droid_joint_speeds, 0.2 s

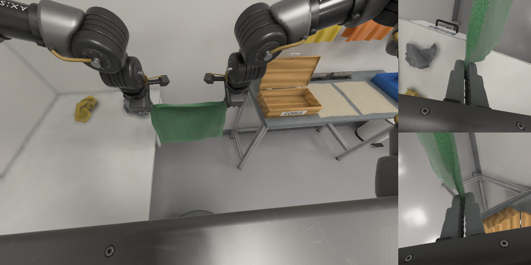R joints 118 20 -115 120 -68 -8 -82, 532 -150 1141, 41 0 -91, 91 -1 41, 5. L joints 117 20 -113 120 -70 -8 97, 534 145 1141, 41 0 -91, -91 0 -41, 4. Torso joints 846. Base. Head -5 55. Camera 122 -6 1531, 57 -5 -82, -9 -100 0

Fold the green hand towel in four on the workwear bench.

[-0.01, 0.00, 0.00, -0.02, 0.00, 0.00, -0.02, 0.96, -0.01, 0.00, 0.00, -0.02, 0.00, 0.00, -0.02, 1.00, 0.000, 0.006, 0.000, -0.01, 0.00, 0.00]
